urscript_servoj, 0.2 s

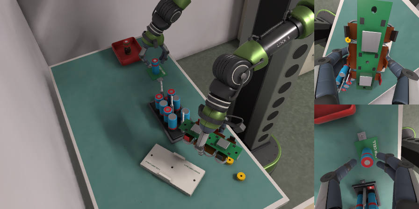R joints -3 -25 82 -23 -19 -150, 295 -225 773, 0 -1 -100, -99 14 0, 46, tips 0 -32 145, 12 31 146, -12 31 146. L joints 4 -24 98 -24 -39 -143, 342 268 860, 0 0 -100, 89 46 0, 74, tips 0 45 145, 12 -46 147, -12 -46 147. Torso joints 829. Base. Camera 635 618 1557, -24 -60 -76, -90 43 -6
servoj([-0.0509, -0.4289, 1.4237, -0.4046, -0.3312, -2.6107]) # right
rq_move(162) # right
set_thumb([0.000, -0.032, 0.145]) # right
set_index([0.012, 0.031, 0.146]) # right
set_middle([-0.012, 0.031, 0.146]) # right
servoj([0.0743, -0.4218, 1.7168, -0.4104, -0.6805, -2.5013]) # left
rq_move(105) # left
set_thumb([0.000, 0.045, 0.145]) # left
set_index([0.012, -0.046, 0.147]) # left
set_middle([-0.012, -0.046, 0.147]) # left
set_torso([0.829])
set_base([0.000, 0.000, 0.0000])

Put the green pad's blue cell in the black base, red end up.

servoj([-0.0514, -0.4287, 1.4245, -0.4042, -0.3323, -2.6109]) # right
rq_move(168) # right
set_thumb([0.000, -0.028, 0.145]) # right
set_index([0.012, 0.027, 0.146]) # right
set_middle([-0.012, 0.027, 0.146]) # right
servoj([0.0740, -0.4227, 1.7194, -0.4100, -0.6820, -2.5017]) # left
rq_move(135) # left
set_thumb([0.000, 0.027, 0.143]) # left
set_index([0.012, -0.031, 0.146]) # left
set_middle([-0.012, -0.032, 0.146]) # left
set_base([0.000, 0.000, -0.0004])
